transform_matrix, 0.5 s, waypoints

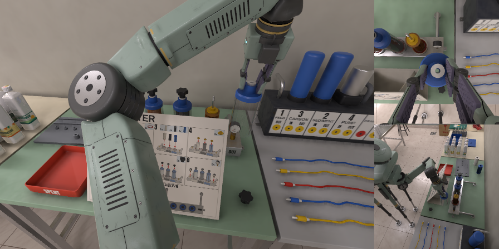R 686 -182 345, 34 -5 -94, -14 -99 0, 33. Base. Camera 243 -1 544, 79 -1 -61, -1 -100 0
matrix: 0.928 -0.141 0.345 0.686 -0.133 -0.990 -0.046 -0.182 0.348 -0.003 -0.938 0.345; gripper: 0.033
base: 0.000 0.000 0.000

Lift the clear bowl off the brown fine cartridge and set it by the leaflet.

matrix: 0.931 -0.142 0.337 0.667 -0.133 -0.990 -0.048 -0.195 0.341 0.000 -0.940 0.238; gripper: 0.024
